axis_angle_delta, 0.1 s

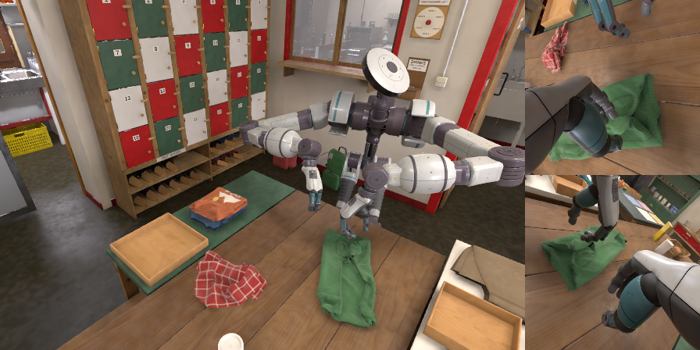R 576 -195 122, 0 0 -100, 93 36 0, 37, tips 21 29 153, 30 87 155, 6 87 155. L 667 17 111, -3 42 -91, -39 83 40, 33, tips 21 -31 153, 30 -85 155, 6 -85 154. Base. Camera 1667 -10 902, -80 -32 -51, -38 93 2

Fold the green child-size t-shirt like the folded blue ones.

right position: 0.0 0.0 0.0; rotation: -0.96 0.19 -0.20 0.1; thumb: 0.0 0.0 0.0; index: 0.0 0.0 0.0; middle: 0.0 0.1 0.0
left position: -1.1 1.0 0.2; rotation: -0.60 -0.17 0.78 8.3; gripper: 3.3; thumb: 0.0 0.0 0.0; index: 0.0 0.0 -0.1; middle: 0.0 0.0 0.0
base: 0.0 0.0 0.0
